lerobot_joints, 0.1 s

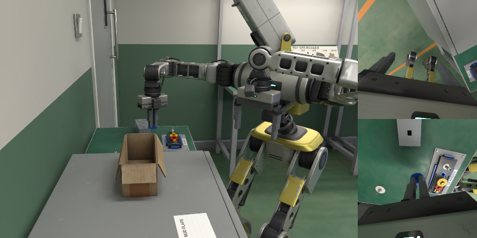R joints 89 79 -84 117 -88 95 -34, 364 -351 84, 1 -1 -100, -95 30 -1, 9. L joints 112 37 -91 109 -70 96 -108, 385 121 188, 0 0 -100, 0 -100 0, 110. Torso joints 243. Base. Camera 1168 551 503, -69 -65 -31, -69 73 1
{"right_j1.pos": 89.2, "right_j2.pos": 79.3, "right_j3.pos": -83.8, "right_j4.pos": 117.5, "right_j5.pos": -88.3, "right_j6.pos": 95.0, "right_j7.pos": -34.5, "right_grip.pos": 9, "left_j1.pos": 111.7, "left_j2.pos": 37.5, "left_j3.pos": -90.5, "left_j4.pos": 108.7, "left_j5.pos": -69.5, "left_j6.pos": 96.3, "left_j7.pos": -107.7, "left_grip.pos": 100, "t1.pos": 243.1, "forward.pos": 0.0, "left.pos": 0.0, "turn_left.pos": 0.0}

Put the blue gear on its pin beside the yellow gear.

{"right_j1.pos": 88.7, "right_j2.pos": 82.4, "right_j3.pos": -82.9, "right_j4.pos": 128.1, "right_j5.pos": -86.7, "right_j6.pos": 94.9, "right_j7.pos": -13.3, "right_grip.pos": 0, "left_j1.pos": 111.7, "left_j2.pos": 37.5, "left_j3.pos": -90.5, "left_j4.pos": 108.8, "left_j5.pos": -69.6, "left_j6.pos": 96.3, "left_j7.pos": -107.6, "left_grip.pos": 100, "t1.pos": 243.1, "forward.pos": 0.0, "left.pos": 0.0, "turn_left.pos": 0.0}
